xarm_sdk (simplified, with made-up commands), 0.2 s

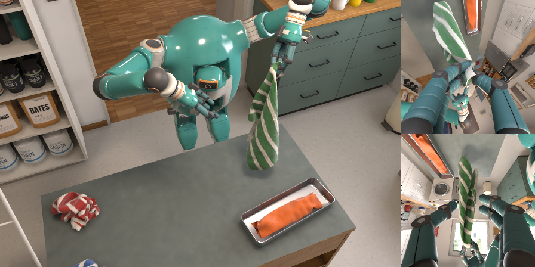R 485 -141 1268, 6 71 -70, -100 0 -8, 40, tips 0 -29 145, 12 28 147, -12 28 147. L 495 80 1379, 38 -42 -82, 91 0 42, 0, tips 0 4 144, 12 -3 148, -12 -1 147. Base. Camera 1256 -445 2101, -62 21 -76, 33 94 -1
right.set_servo_cartesian([485.5, -140.7, 1268.5, -173.5, 45.0, -85.4])
right.set_gripper_position(270)
right.move_thumb(0.0, -29.1, 145.3)
right.move_index(11.5, 28.0, 146.7)
right.move_middle(-11.5, 28.0, 146.8)
left.set_servo_cartesian([495.4, 80.1, 1379.2, 153.0, 22.5, 78.9])
left.set_gripper_position(0)
left.move_thumb(0.0, 3.6, 144.3)
left.move_index(11.5, -3.2, 147.7)
left.move_middle(-11.5, -0.5, 146.7)
base.move(0.0, 0.0, 0.0)

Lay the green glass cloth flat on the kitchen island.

right.set_servo_cartesian([486.2, -140.5, 1268.1, -173.6, 45.0, -85.4])
right.set_gripper_position(271)
right.move_thumb(0.0, -29.7, 145.6)
right.move_index(11.5, 27.9, 146.8)
right.move_middle(-11.5, 28.7, 146.5)
left.set_servo_cartesian([496.3, 80.5, 1379.2, 153.0, 22.4, 78.9])
left.move_thumb(0.0, -20.2, 129.9)
left.move_index(11.5, 20.1, 134.3)
left.move_middle(-11.5, 19.6, 133.9)
base.move(-6.2, 28.4, 0.0)
